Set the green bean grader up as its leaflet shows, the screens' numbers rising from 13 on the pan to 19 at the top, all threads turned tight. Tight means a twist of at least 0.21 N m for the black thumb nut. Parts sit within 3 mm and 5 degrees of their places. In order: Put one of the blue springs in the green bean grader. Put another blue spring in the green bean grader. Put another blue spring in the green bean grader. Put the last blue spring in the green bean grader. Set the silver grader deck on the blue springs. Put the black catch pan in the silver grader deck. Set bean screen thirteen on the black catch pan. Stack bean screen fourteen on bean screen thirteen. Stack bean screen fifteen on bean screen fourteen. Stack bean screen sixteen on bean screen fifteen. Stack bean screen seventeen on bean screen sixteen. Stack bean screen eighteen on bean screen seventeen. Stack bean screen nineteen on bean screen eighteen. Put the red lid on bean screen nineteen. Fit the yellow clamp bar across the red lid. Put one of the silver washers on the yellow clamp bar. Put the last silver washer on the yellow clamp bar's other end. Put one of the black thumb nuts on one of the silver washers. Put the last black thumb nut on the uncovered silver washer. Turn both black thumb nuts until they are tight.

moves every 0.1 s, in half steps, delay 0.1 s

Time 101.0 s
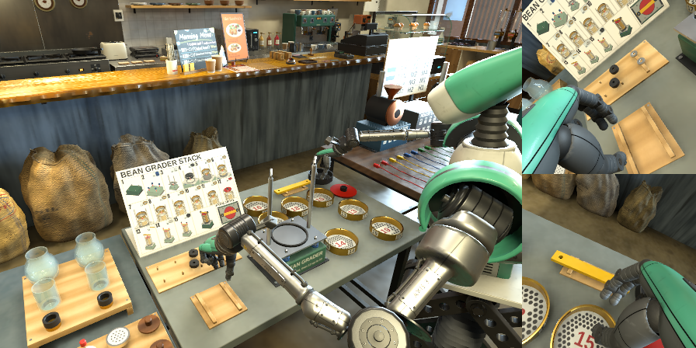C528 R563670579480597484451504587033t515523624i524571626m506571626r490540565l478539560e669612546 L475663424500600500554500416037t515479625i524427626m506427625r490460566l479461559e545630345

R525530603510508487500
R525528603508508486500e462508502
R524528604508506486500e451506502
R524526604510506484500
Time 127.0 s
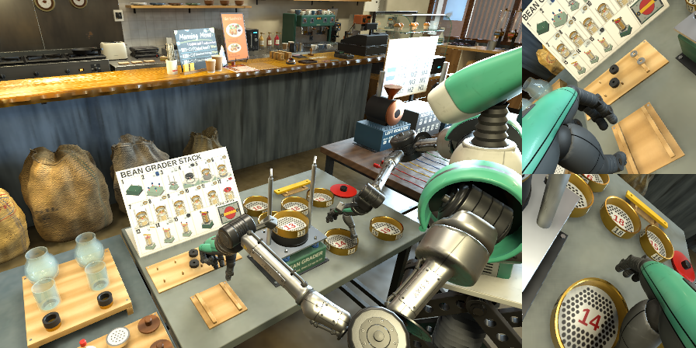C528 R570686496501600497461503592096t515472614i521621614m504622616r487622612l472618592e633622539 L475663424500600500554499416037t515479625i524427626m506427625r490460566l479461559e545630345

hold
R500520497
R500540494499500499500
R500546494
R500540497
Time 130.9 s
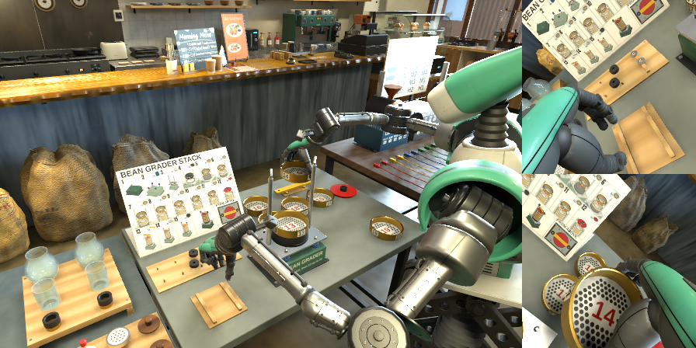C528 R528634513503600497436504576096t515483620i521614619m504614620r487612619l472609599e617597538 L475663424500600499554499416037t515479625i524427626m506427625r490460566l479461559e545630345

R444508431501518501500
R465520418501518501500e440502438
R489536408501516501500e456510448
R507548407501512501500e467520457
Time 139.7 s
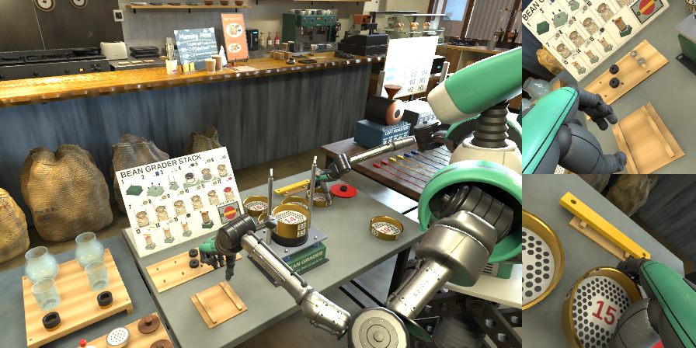C528 R564695572502600497453503588096t516484620i521615618m504615619r487613618l472609598e655614547 L475663424500600500554499416037t515479625i524427626m506427625r490460566l479461559e545630345

hold
R500500500500500500500
hold
R501490499e500490503
R500470497
R493440493
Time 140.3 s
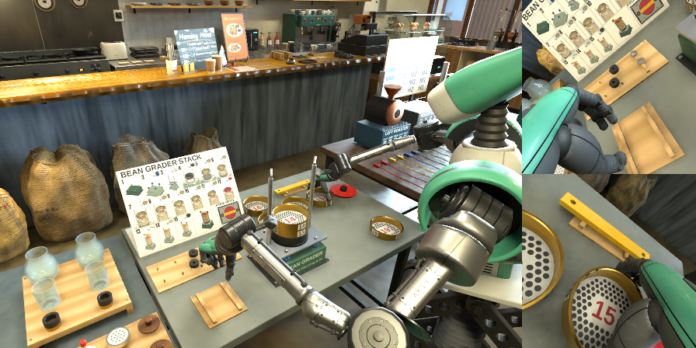C528 R565694571502600497453503588096t515484620i522614618m504614619r487612619l472609599e655613547 L475663424500600499554499416037t515479625i524427626m506427625r490460566l479461559e545630345

R486416483t499517504i499486505m501494502
R474404466500502500500
R463408449
R453416437500502500500e462480502
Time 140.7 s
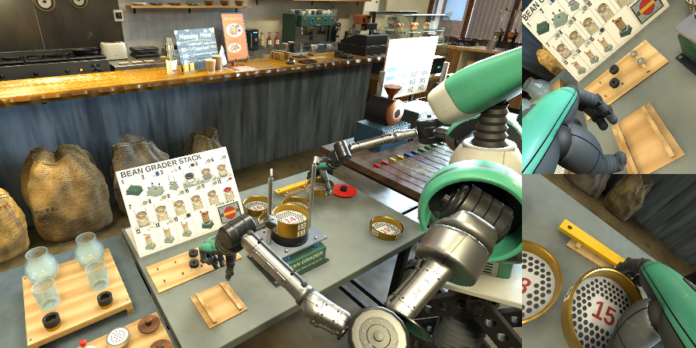C528 R561678567501600498454503589096t515484620i522614619m504614620r487612619l472609599e656609548 L475663424500600499554499416037t515479625i524427626m506427625r490460566l479461559e545630345

R445424430e448482499
R441428426499502499500e436486496
R440434424499504499500e429490492
R438436426500504500500t500516504i499485505e426490487
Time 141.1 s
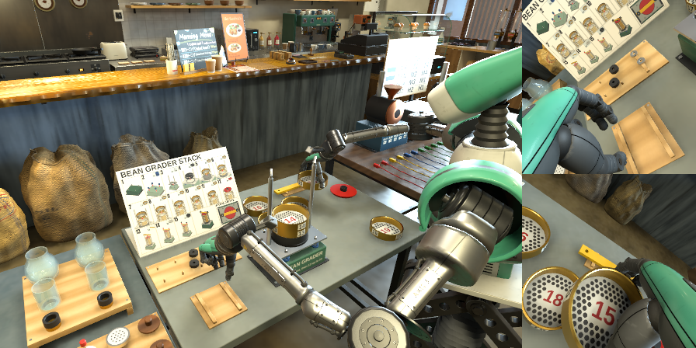C528 R550662552502600497456503590096t515484620i522614619m504614620r487612619l472609599e646606548 L475663424500600499554499416037t515479625i524427626m506427625r490460566l479461559e545630345

R437436427500504500500e421486481
R436438426500504500500e416484474
R436438426500504500500e416484468
R434440424500504500500e415480461
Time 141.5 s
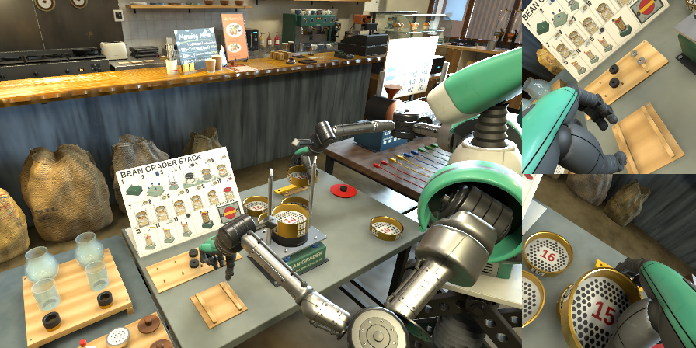C528 R537650537501600497459503591096t515484620i522613619m504614620r487612619l472609599e630603544 L475663424500600499554499416037t515479625i524427626m506427625r490460566l479461559e545630345

R436446423e416478454
R435452417e419478449
R437458413e426480444
R444474406500496500500e430488440
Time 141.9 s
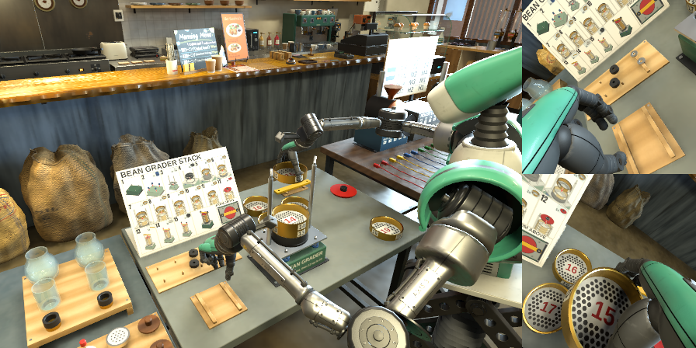C528 R523639520502600497460503592096t515484620i522613619m504614620r487612619l472609599e613599535 L475663424500600499554499416037t515479625i524427626m506427625r490460566l479461559e545630345

R452486400500492500500t501515504i498484505e439492440
R469504394500490500500e450502445
R487520393499488501500e464510457
R509528397500490503500
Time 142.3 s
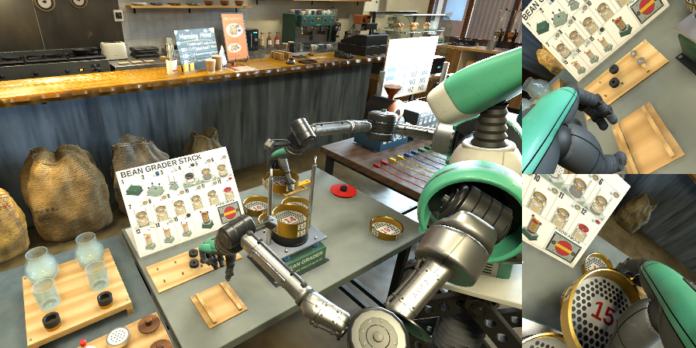C528 R515638499502600497455503589096t516483620i521613619m504613620r487612619l472609599e600597522 L475663424500600499554499416037t515479625i524427626m506427625r490460566l479461559e545630345

R527532404500492500500
R534528422500496500500
R528520449
R518510473t499515503
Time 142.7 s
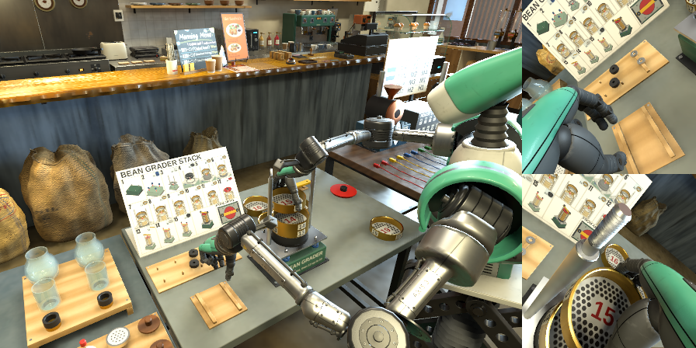C528 R520644481501600498451503587096t516483620i521613619m504613620r487612619l472609599e596601517 L475663424500600500554499416037t515479625i524427626m506427625r490460566l479461559e545630345

R510504487
R506500494
R503500497
hold
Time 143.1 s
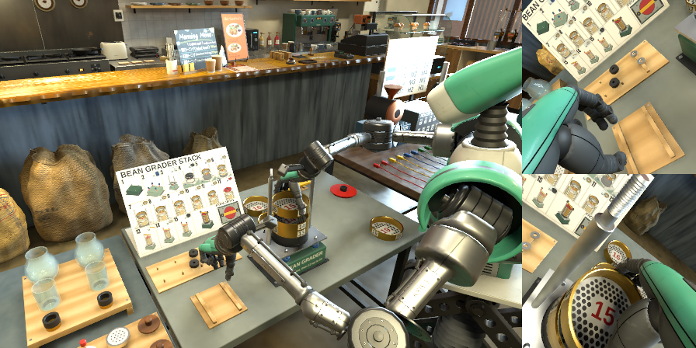C528 R521645478501600498451503587096t516484620i521613619m504614620r487612619l472609599e595603516 L475663424500600500554499416037t515479625i524427626m506427625r490460566l479461559e545630345

hold
Rt498513503i499483505m500494501
hold
hold
R503508500
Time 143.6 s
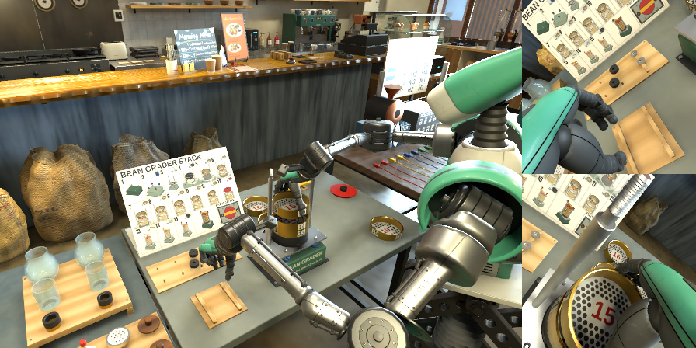C528 R521645478502600497451503587096t515484620i521613619m504613620r487612619l472609599e595603516 L475663424500600500554499416037t515479625i524427626m506427625r490460566l479461559e545630345

R506516500
R506520500
R503516500
R500514500
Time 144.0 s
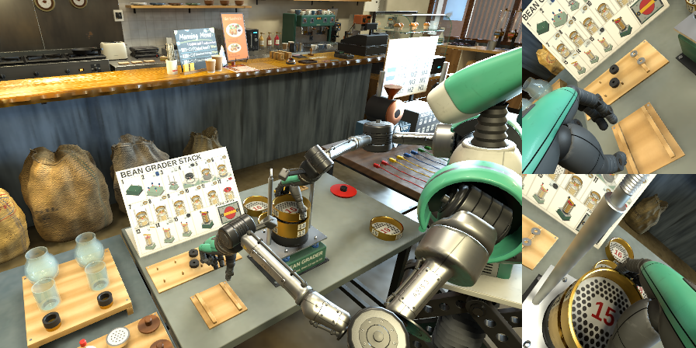C528 R522649478502600497451503587096t515483620i521613619m504613620r487612619l472609599e596604516 L475663424500600500554499416037t515479625i524427626m506427625r490460566l479461559e545630345

R500512500
R501508499
hold
hold
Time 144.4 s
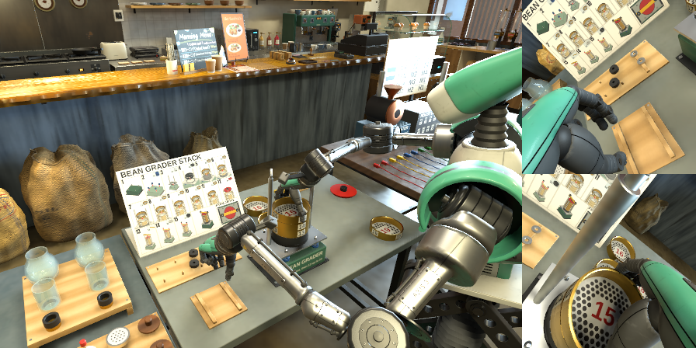C528 R522651478501600498451503587096t515483620i521613619m504613620r487612619l472609599e596606516 L475663424500600500554499416037t515479625i524427626m506427625r490460566l479461559e545630345

R500500500
hold
R500500500500500500500
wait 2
Rt498507502i500491503m500497501
Rt500499500i500500501m500500501
Rt500499499i500501499m500501499r500501499l500501499
Rt500499499i500501499m500501498r500502499l500502499
Rt501498499i500501499m500502498r500503498l500503498
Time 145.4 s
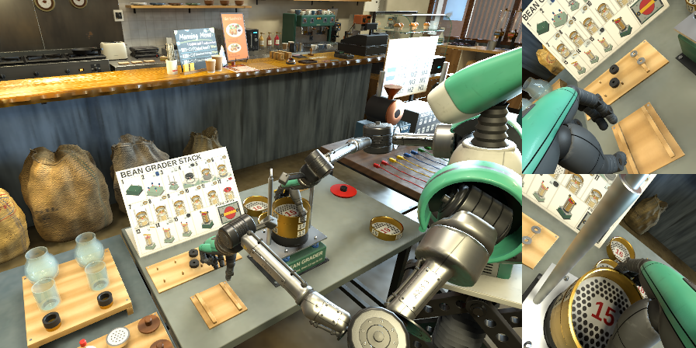C528 R522651478501600498451502587096t515482619i521615618m504615620r487612619l472609598e596606516 L475663424500600500554499416037t515479625i524427626m506427625r490460566l479461559e545630345

R500500500t500497499i500502498m500503498r500504498l500503498
Rt505492496i500506496m500505497r500508494l500507494e501492501
Rt502493496m500505498r500508494l500507494
Rt499495496i500503498r500505496
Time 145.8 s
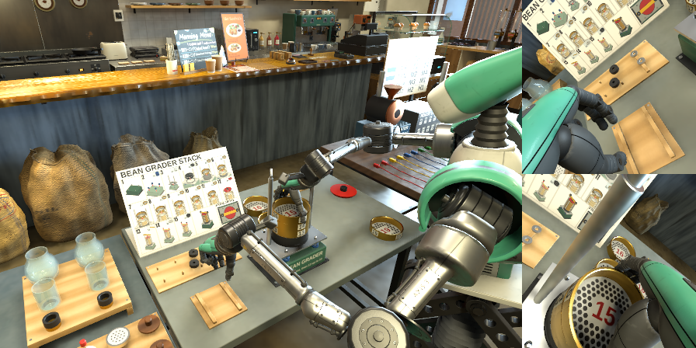C528 R522651478501600498451503587096t518476617i521619615m504619617r487619614l471615594e596605516 L475663424500600500554499416037t515479625i524427626m506427625r490460566l479461559e545630345

Ri500501500m500502499
R501490501
R500472500t499498499
R497460503500498500500
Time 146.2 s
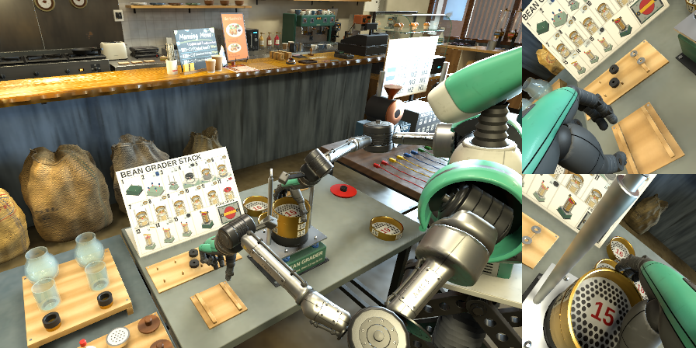C528 R522650478501600498451503587096t515474615i521621614m504622615r487622612l471618591e596604516 L475663424500600500554499416037t515479625i524427626m506427625r490460566l479461559e545630345

R492456509e499472504
R480462526500494500500e502458510
R465468547500490500500e506460514
R454476570500488500500e510474518
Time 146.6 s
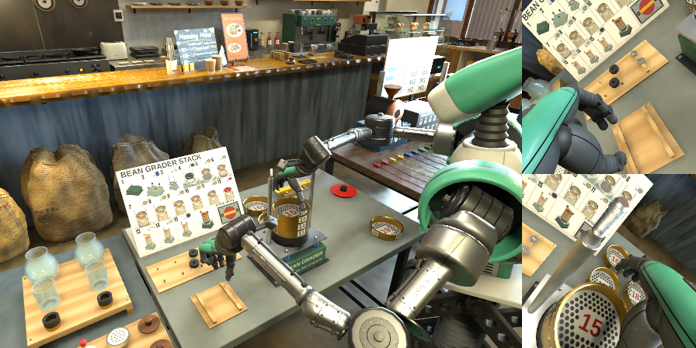C528 R519642482502600498448503586096t515472614i521621614m504622615r487622612l471618591e596599517 L475663424500600500554500416037t515479625i524427626m506427625r490460566l479461559e545630345

R450486585500486500500e517488522
R454498598499484501500e517496525
R462506602499482501500e524510529
R471520604500482503500
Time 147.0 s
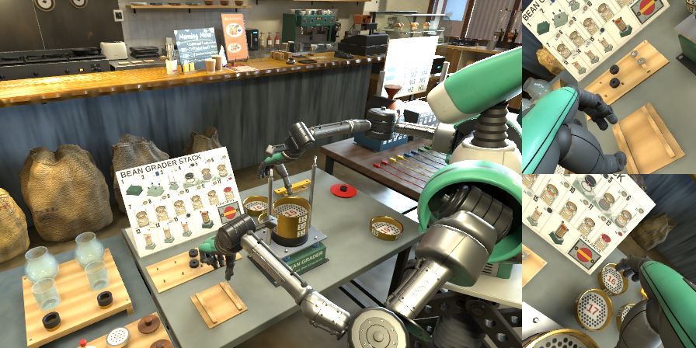C528 R509640500503600497440504580096t515472614i521621614m504622615r487622612l471618591e598595521 L475663424500600500554500416037t515479625i524427626m506427625r490460566l479461559e545630345

R476532602500482503500
R480546598501482501500
R483556592500482500500
R487560588500484500500
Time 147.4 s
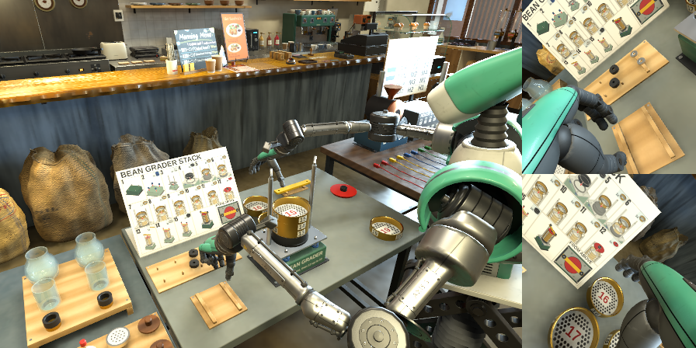C528 R504647520503600498430504571096t515472614i521621614m504622615r487622612l471618591e603599526 L475663424500600500554500416037t515479625i524427626m506427625r490460566l479461559e545630345

R488560584500484503500
R492550568500486503500
R496536547501490501500
R497520525501494501500
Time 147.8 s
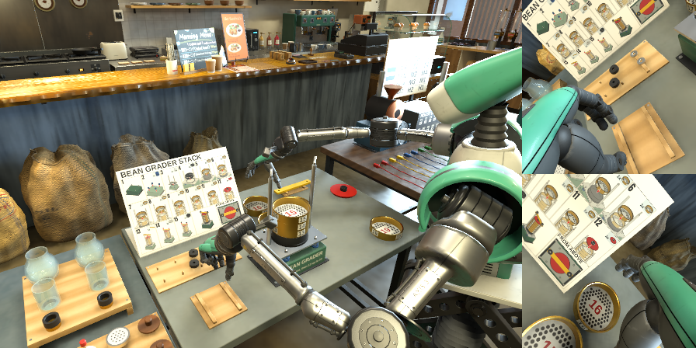C528 R502658536503600497422504563096t515472614i521621614m504622615r487622612l471618591e605604528 L475663424500600499554499416037t515479625i524427626m506427625r490460566l479461559e545630345

R499512513
hold
hold
hold
hold
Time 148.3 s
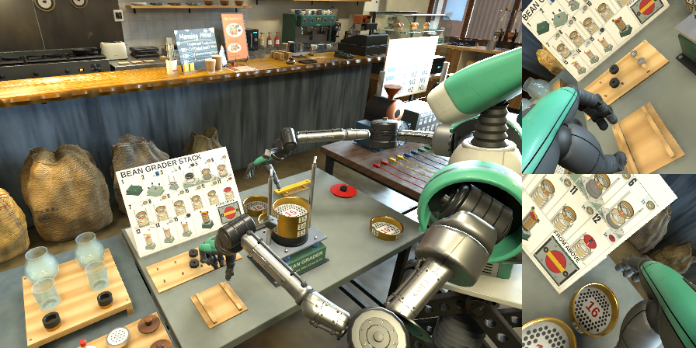C528 R502660538503600498421503562096t515472614i521621614m504622615r487622612l471618591e605606527 L475663424500600499554499416037t515479625i524427626m506427625r490460566l479461559e545630345

R501500501
R503500503 B501501500
R507500504 B501503500
R509500506 B502505500
R513500507 B502506501
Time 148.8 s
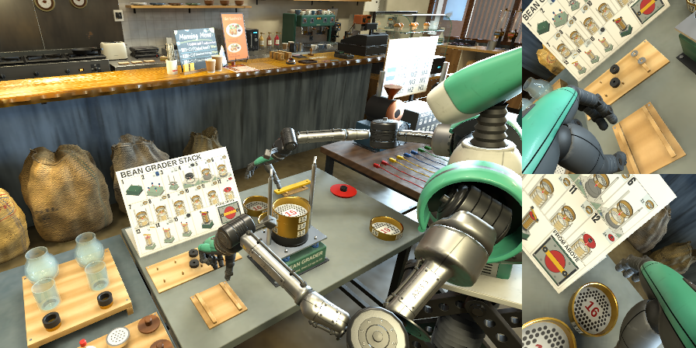C528 R502660539503600498421503562096t515472614i521621614m504622615r487622612l471618591e605606528 L474663424500600499554499416037t515479625i524427626m506427625r490460566l479461559e545630345

R514498508 B503507501
R517500511 B504509501
R520498514 B505510500
R521500515e521494518 B505511501
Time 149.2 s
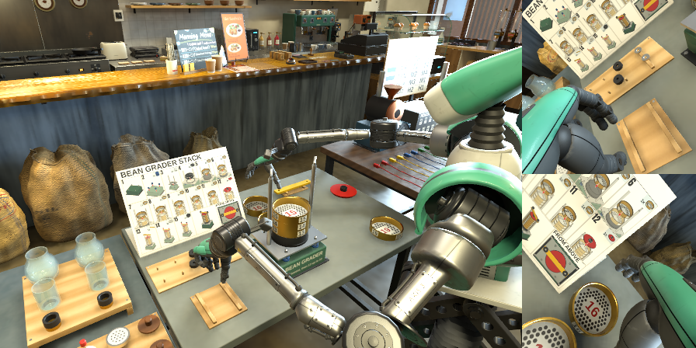C528 R502660538503600498421503561096t515472614i521621614m504622615r487622612l471618591e606606529 L472663421500600500554500416037t515479625i524427626m506427625r490460566l479461559e542630343

R524500518e523492520 B505513501
R526498517 B506514501
R527498518 B506514501
R529498519 B506514501
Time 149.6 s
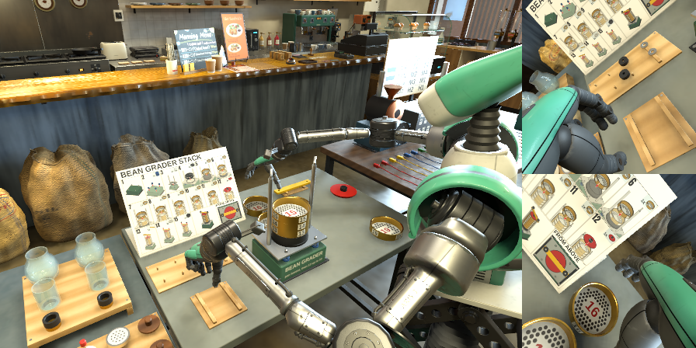C528 R502660538503600498421503561096t515472614i521621614m504622615r487622612l471618591e606605529 L467663417500600500554500416037t515479625i524427626m506427625r490460566l479461559e538630340

R530500521 B506515501
R530500521 B507516501
R530500521 B507516501
R530500521 B507516501
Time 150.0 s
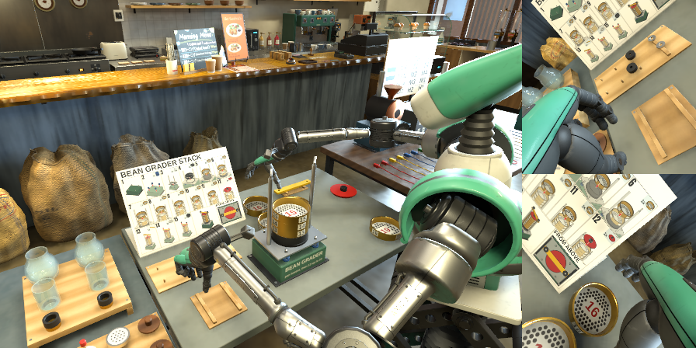C528 R502660539503600498421503561096t515472614i521621614m504622615r487622612l471618591e606606529 L461663413500600500554500416037t515479625i524427626m506427625r490460566l479461559e533630336

R530498521 B507516501
R530498521500502500500 B507516501
R529498519 B506515501
R527500518 B506514501
